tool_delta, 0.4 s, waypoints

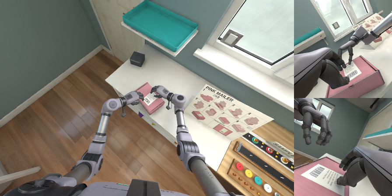R 49 754 330, -57 79 23, -56 -57 60, 26, tips 10 19 126, 22 60 125, 5 61 126, -12 61 122, -31 62 109. L -51 710 251, 39 91 14, -72 39 -57, 26, tips 15 -26 124, 22 -67 125, 5 -67 125, -13 -68 122, -33 -68 109. Base. Head 7 69. Camera 1644, 0 93 36, 100 0 0

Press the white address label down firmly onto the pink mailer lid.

R529493516500500500487t505513498i500500500m500499499r500500500l500500500 L501516466505500501501t500500500i500500500m500501500r500501500l500500500
